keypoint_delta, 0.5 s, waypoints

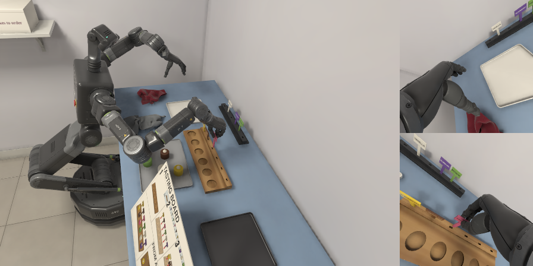R 136 832 948, 3 100 3, 95 -4 32, 0, tips 14 38 124, 22 52 126, 5 51 125, -10 43 56, -22 42 51. L -95 748 1380, 0 100 0, -92 0 -40, 96, tips 15 12 123, 21 -106 124, 4 -106 125, -13 -107 122, -28 -104 102. Base. Camera 1770, 5 66 75, 100 -7 0

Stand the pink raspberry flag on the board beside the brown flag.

R496505500502499500502499500t502519493i498489496m501490494r500499500l501500500 L500500500500500500500500500 B500500500
